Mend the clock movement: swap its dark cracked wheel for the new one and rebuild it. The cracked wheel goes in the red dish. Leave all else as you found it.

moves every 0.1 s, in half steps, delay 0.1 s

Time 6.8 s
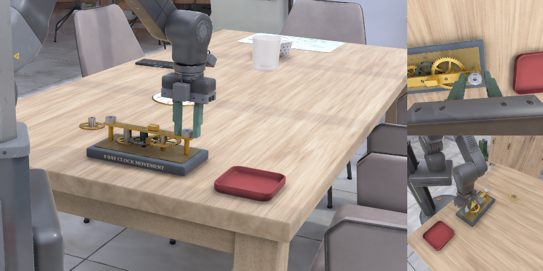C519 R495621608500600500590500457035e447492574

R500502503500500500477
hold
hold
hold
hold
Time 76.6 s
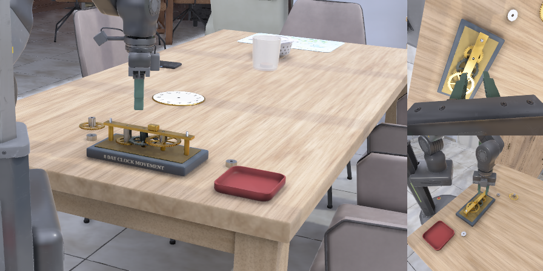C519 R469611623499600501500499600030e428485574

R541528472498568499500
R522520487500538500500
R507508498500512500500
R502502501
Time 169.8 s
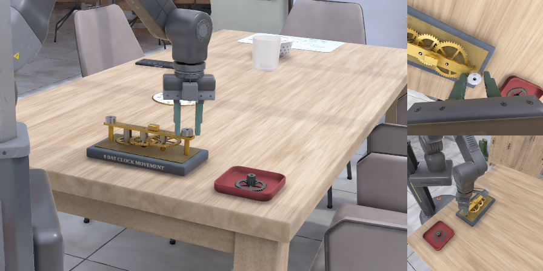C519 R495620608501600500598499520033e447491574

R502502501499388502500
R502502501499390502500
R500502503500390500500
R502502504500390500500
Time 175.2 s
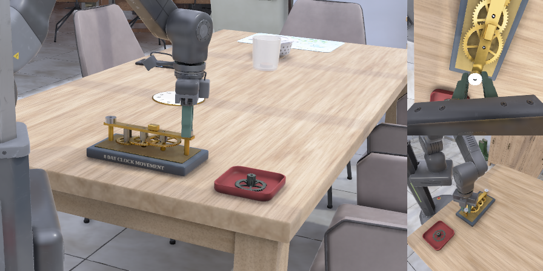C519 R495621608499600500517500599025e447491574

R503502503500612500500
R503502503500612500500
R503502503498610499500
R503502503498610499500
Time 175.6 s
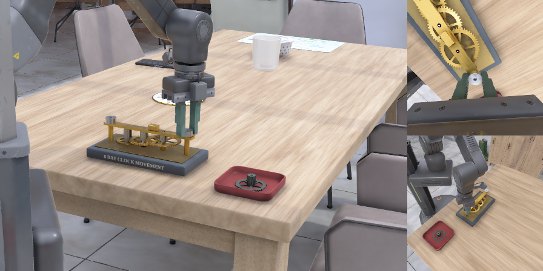C519 R495621608500600500584500554025e447491574

R503502503500612500500
R503502503501612498500
R503502503500602500510
R502502501500564500508
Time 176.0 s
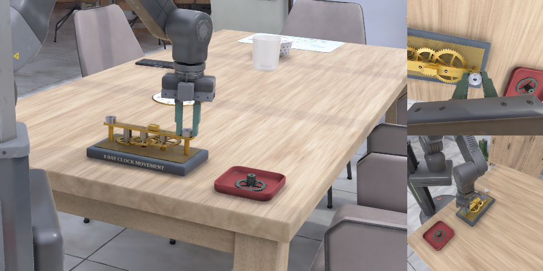C519 R495621608500600500597500475025e447491574

R502502501498524499500
hold
hold
hold
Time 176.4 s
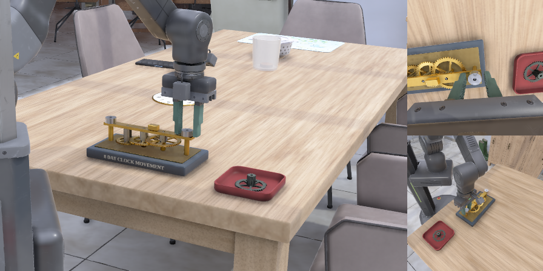C519 R495621608500600500590500457033e447492574

hold
hold
R502502501500454500500
R502502501500408500500
R500502503500390500500
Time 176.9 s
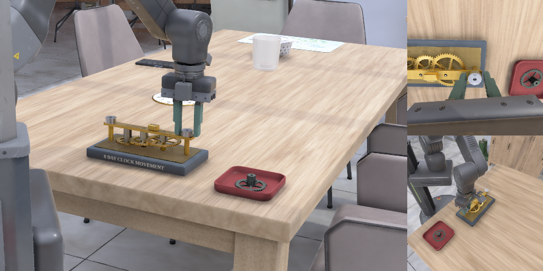C519 R495621608500600500598500479033e447491574

R500502503500390500500
R500502503500390500500
R502502501499390502500
R502502501499388502500
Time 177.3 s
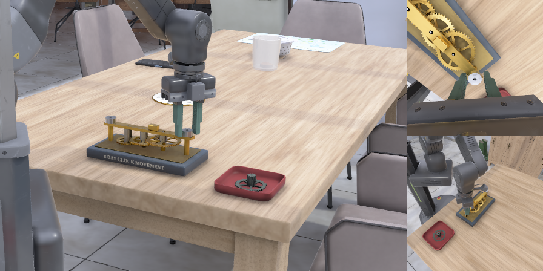C519 R495621608501600500582499558033e447491574

R502502501500388500500
R500502503500390500500
R500502503500390500500
R500502503500388500500
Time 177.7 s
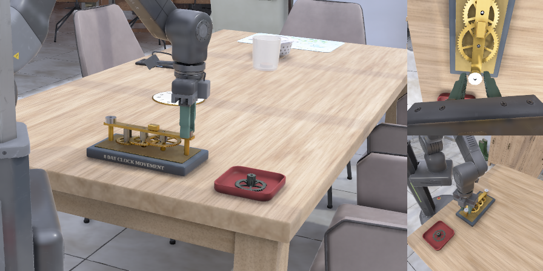C519 R495621608500600500513500599033e447491574

R502502501500388500500
R502502501499390502500
R502502501499390502500
R502502504500390500500
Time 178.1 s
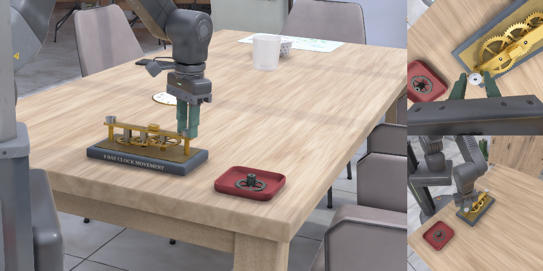C519 R495621608500600500435500576033e447492574

R502502504500388500500
R502502501500388500500
R502502501500390500500
R502500501500390500500
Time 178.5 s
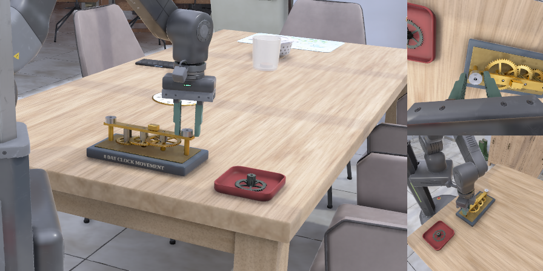C519 R495621608500600500400500503033e447492574

R500502503500388500500
R500502503500388500500
R500502503500390500500
R502502501500390500500
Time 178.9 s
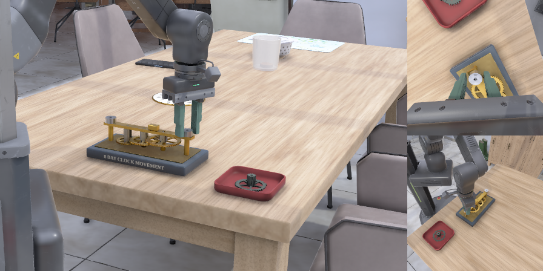C519 R495621608500600500430500428033e447492574

R502502501500390500500
R502502501500390500500
R500502503500388500500
R500502503500388500500
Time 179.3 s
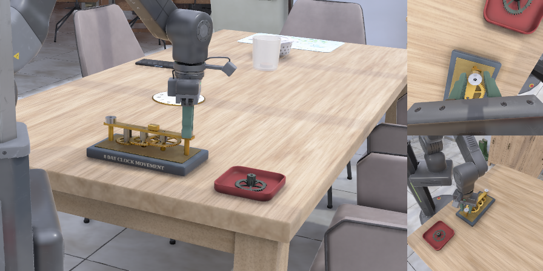C519 R495621608500600500505500400033e447492574

R502502501500396500500
R502502501500436500500
R502502501500478500500
hold
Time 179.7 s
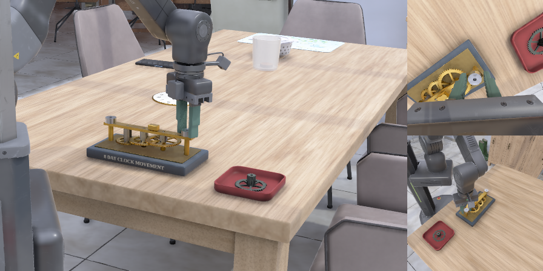C519 R495621608500600500561500421033e447492574

R500502503500500500487
hold
hold
hold
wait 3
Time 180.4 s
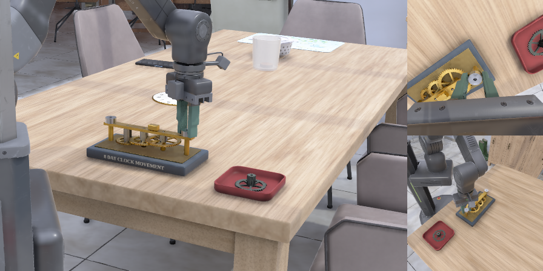C519 R495621608500600500561500421025e447491574

hold
R502500501500508500494
R502502501500546500500
R502502501500588500500
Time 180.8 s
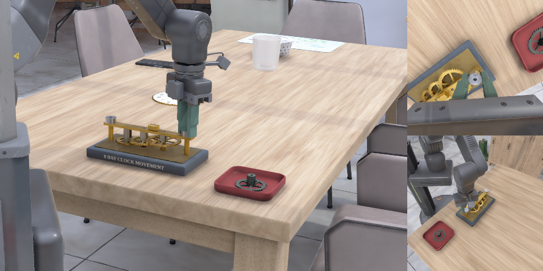C519 R495621608500600500556500417025e447491574

R502502501500606500500
R502502501500610500500
R502502501500612500500
R500502503500612500500
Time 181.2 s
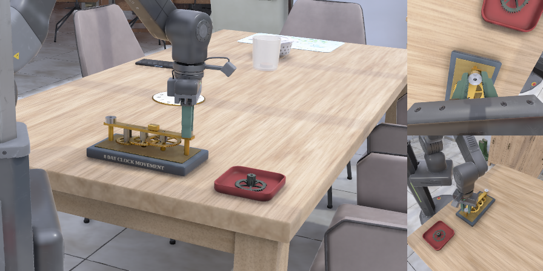C519 R495621608500600500481500402025e447492574

R500502503500610500500
R502502504500610500500
R502502504500610500500
R502502504500612500500
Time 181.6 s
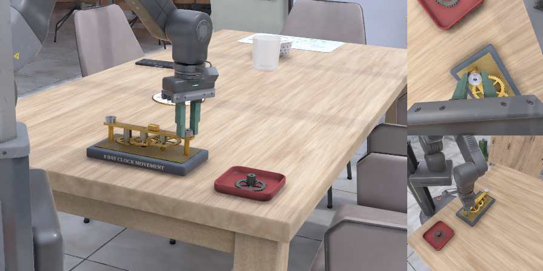C519 R495621608500600500415500448025e447492574

R502502504500612500500
R503502503500610500500
R503502503500610500500
R503502503500612500500
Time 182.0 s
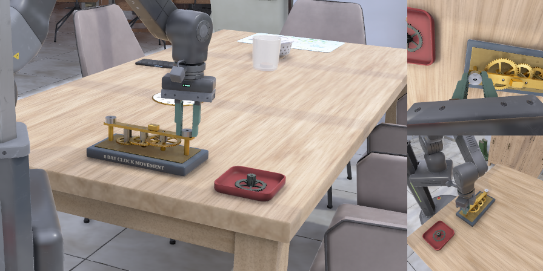C519 R495621608500600500404500528025e447492574

R502502504500612500500
R503502503500610500500
R503502503500610500500
R503502503500612500500
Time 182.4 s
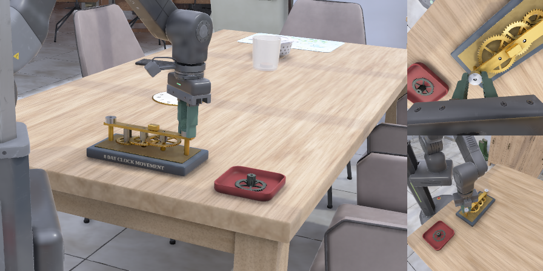C519 R495621608500600500456500590025e447492574

R503502503500612500500
R503502503500610500500
R503502503500610500500
R503502503500612500500
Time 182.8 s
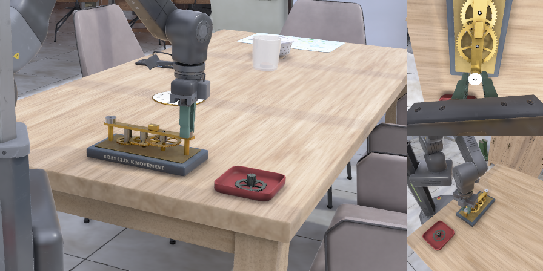C519 R495621608500600501536500593025e447492574

R503502503500612500500
R503502503500610500500
R503502503500610500500
R503502503500612500500
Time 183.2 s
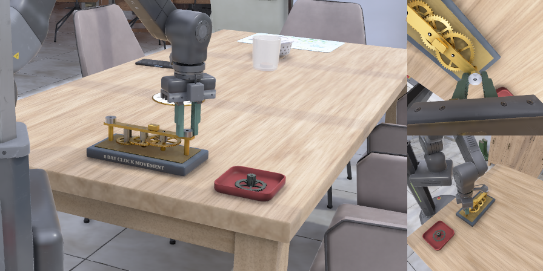C519 R495621608500600501593500536025e447492574

R503502503499612502500
R502502501499604502510
R502500501500564500508
R502500501500522500500
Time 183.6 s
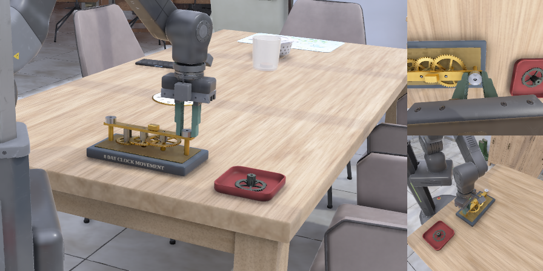C519 R495621608500600500592500461025e447492574

R502502501500504500500
hold
hold
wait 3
R500502503500458500500
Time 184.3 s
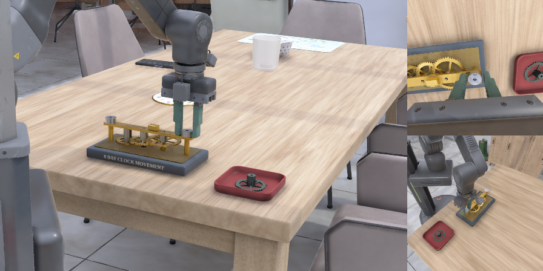C519 R495621608500600500590500457033e447492574

R500500503500416500500
R502500501500400500500
R503502503500400500500
R503502503500400500500
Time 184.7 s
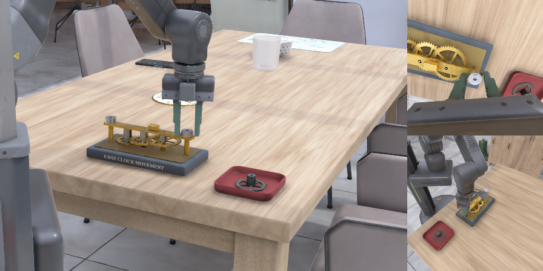C519 R495621608500600500600500505033e447491574

R500502503500400500500
R500502503500400500500
R500502503500400500500
R502502501500400500500
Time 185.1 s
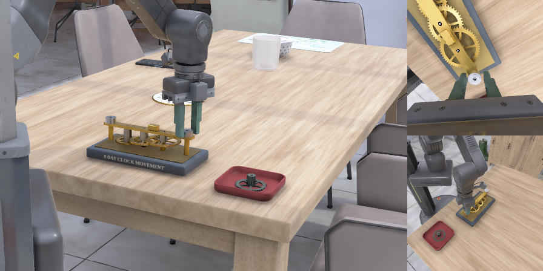C519 R495621608500600501570499572033e447492574

R502502501498400499500
R502502501498400499500
R500502503499406502500
R500502503499442502500
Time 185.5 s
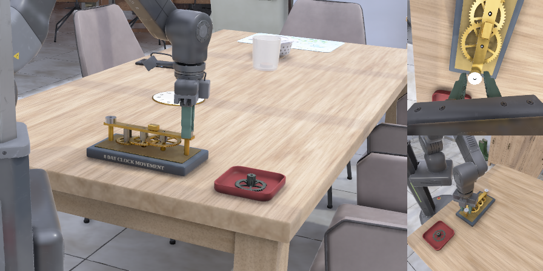C519 R495621608501600500502500600033e447491574

R502502501500480500500
hold
R502502501500500500483
R500502503
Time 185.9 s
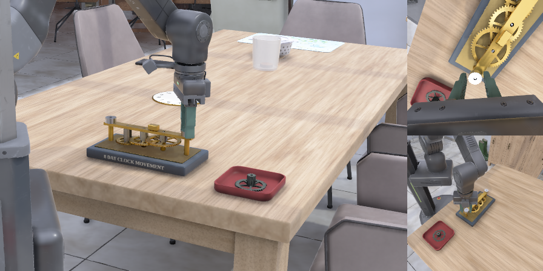C519 R495621608500600500476500597033e447492574

hold
hold
hold
hold
R502502501500506500500
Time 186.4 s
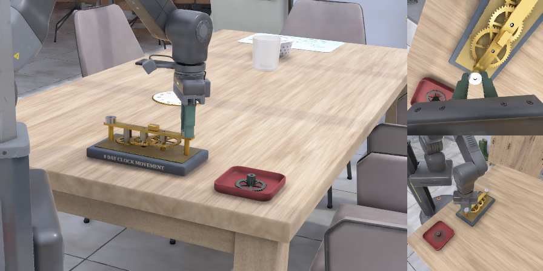C519 R495621608500600500476500597025e447492574

R502502501500540500500
R502502501500576500500
R500502503500592500500
R500502503500596500500
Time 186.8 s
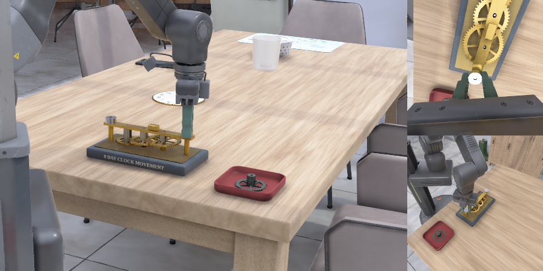C519 R495621608500600500514500599025e447492574

R500502503500596500500
R502502504500596500500
R502502504500596500500
R502502504500596500500
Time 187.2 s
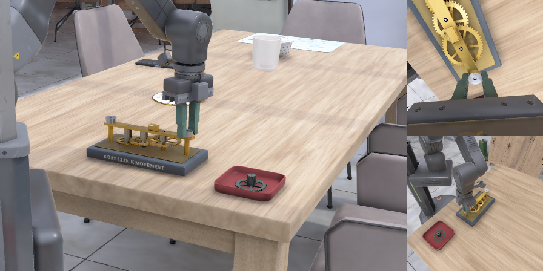C519 R495621608500600500576500565025e447492574

R502502504500596500500
R502502504500594500500
R502502504500582500500
R502502504500568500500
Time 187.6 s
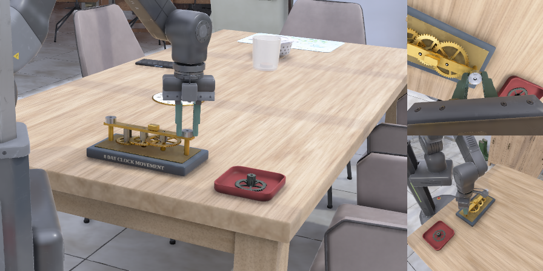C519 R495621608500600500600500501025e447492574

R503502503500562500500
R503502503500556500510
R503502503500536500500
hold
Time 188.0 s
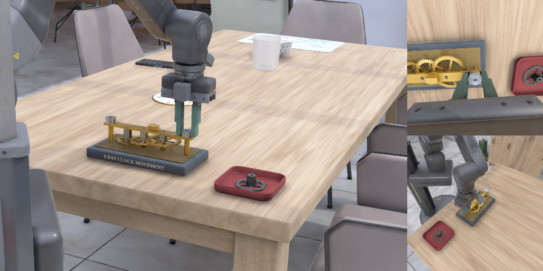C519 R495621608500600500592500460025e447492574

R502502501
hold
hold
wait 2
R500490503
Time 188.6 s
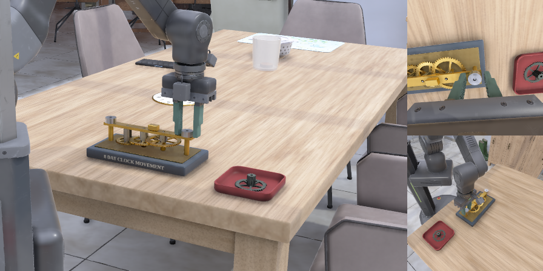C519 R495621608500600500590500457035e447492574

R502472501500500500540
R497448497500500500540
R489428491500500500540
R476424479500500500540
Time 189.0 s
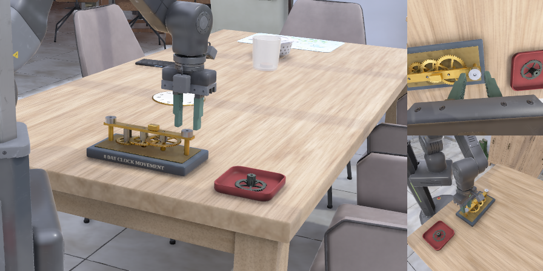C519 R495615607500600500590500457038e444489571

R462430467500500500540
R452446455499500502531
R447462448
R452478455
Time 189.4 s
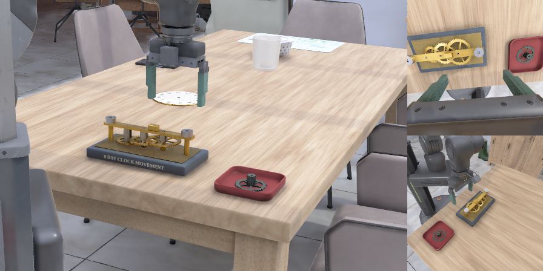C519 R487599600500600500590500457109e434479558

R464490466
R480498483
hold
hold
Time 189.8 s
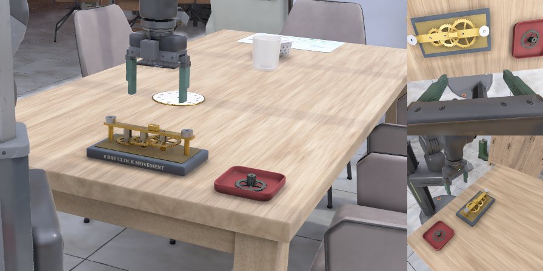C519 R479596592500600500590500457109e427475550

hold
hold
hold
hold
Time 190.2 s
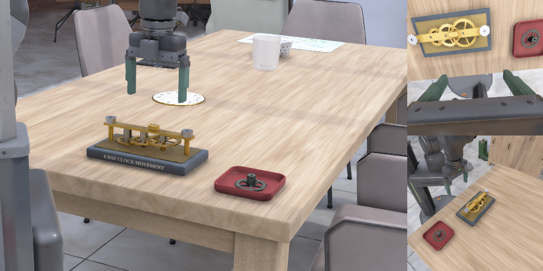C519 R479596592500600500590500457109e427475550

hold
hold
hold
hold
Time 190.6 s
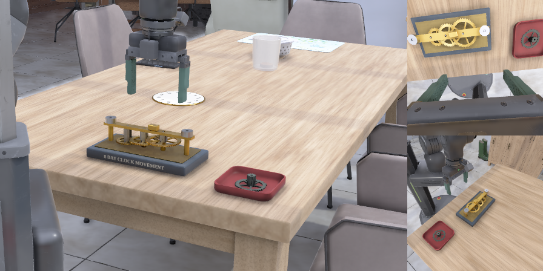C519 R479596592500600500590500457109e427475550

hold
hold
hold
hold
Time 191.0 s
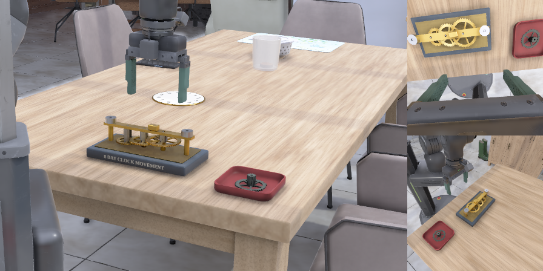C519 R479596592500600500590500457109e427475550

done
